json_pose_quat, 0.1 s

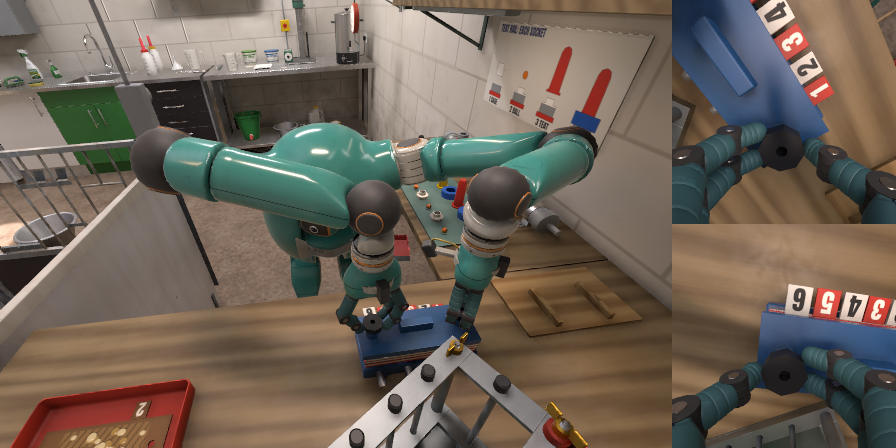R 487 36 102, 1 2 -100, -18 98 2, 28, tips 0 -24 145, 12 22 146, -12 21 146. L 486 197 103, -1 0 -100, -81 59 0, 29, tips 0 23 145, 12 -22 147, -12 -23 147. Base. Camera 797 -46 552, -80 8 -60, 13 99 -5
{"right": {"position": [0.487, 0.036, 0.102], "rotation": [0.004, -0.091, 0.996, 0.009], "gripper": 0.028, "thumb": [0.000, -0.024, 0.145], "index": [0.012, 0.022, 0.146], "middle": [-0.012, 0.021, 0.146]}, "left": {"position": [0.486, 0.197, 0.103], "rotation": [0.003, 0.452, -0.892, 0.000], "gripper": 0.029, "thumb": [0.000, 0.023, 0.145], "index": [0.012, -0.022, 0.147], "middle": [-0.012, -0.023, 0.147]}, "base": [0.000, 0.000, 0.000]}

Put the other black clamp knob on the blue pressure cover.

{"right": {"position": [0.487, 0.037, 0.103], "rotation": [0.002, -0.255, 0.967, 0.010], "gripper": 0.034, "thumb": [0.000, -0.027, 0.145], "index": [0.012, 0.026, 0.146], "middle": [-0.012, 0.025, 0.146]}, "left": {"rotation": [0.003, 0.596, -0.803, 0.000], "gripper": 0.033, "thumb": [0.000, 0.026, 0.145], "index": [0.012, -0.025, 0.147], "middle": [-0.012, -0.026, 0.147]}}
